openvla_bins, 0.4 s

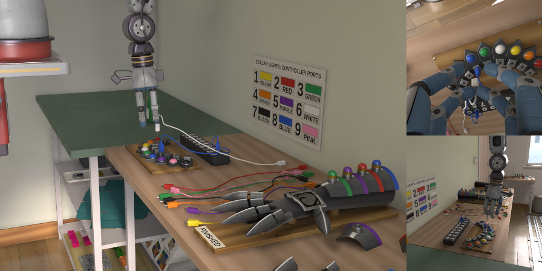R -150 -44 1389, 9 96 26, -11 -25 96, 26, tips 18 -21 147, 18 21 146, -18 10 144, -18 -6 144. Base. Camera 451, 1 -96 -26

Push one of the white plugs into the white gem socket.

116 129 164 140 135 77 52 128 128 128 128 128 128 128 128 128 128 128 128 128 128 128
